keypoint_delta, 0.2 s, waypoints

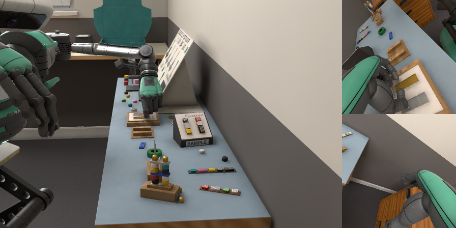R -231 194 588, 0 100 0, 98 0 -18, 96, tips 15 -12 123, 21 106 124, 4 106 125, -13 107 122, -28 104 102. L -83 430 1354, 0 100 0, -11 0 99, 10, tips 18 -29 107, 18 -65 107, 7 -44 73, -10 -41 65, -21 -39 59. Base. Camera 1249, 0 30 96, 100 0 0

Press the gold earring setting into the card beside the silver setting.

R500500500 L500499500502500494501500506t500496499i500505500m500500501r500500501l501500500 B500500500
